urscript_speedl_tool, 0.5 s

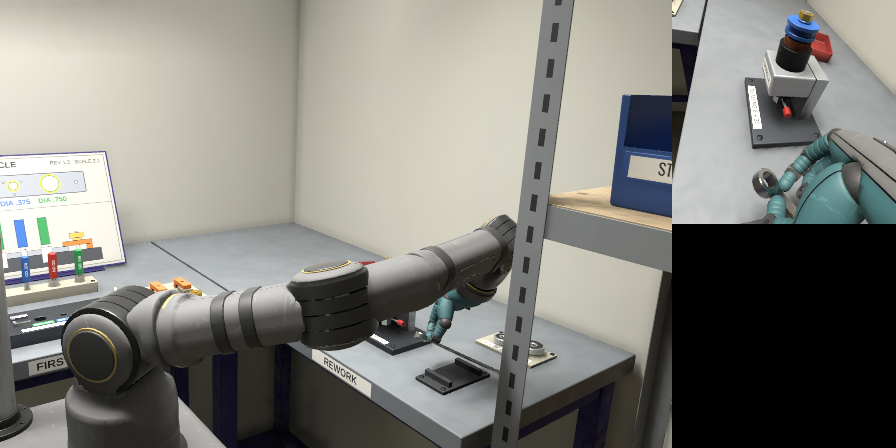R 166 413 904, -39 90 -20, 3 23 97, 2, tips 15 28 90, 15 49 92, 5 36 59. Base. Camera 466, 1 24 97, 100 -4 0

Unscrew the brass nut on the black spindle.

speedl(in_tool([0.000, -0.023, 0.006, 0.17, -0.11, -0.42]), a=5)
rq_move(255)
set_thumb([0.002, 0.006, -0.003])
set_index([0.002, -0.008, -0.004])
set_middle([0.000, 0.000, -0.002])
set_base([0.000, 0.000, 0.000])
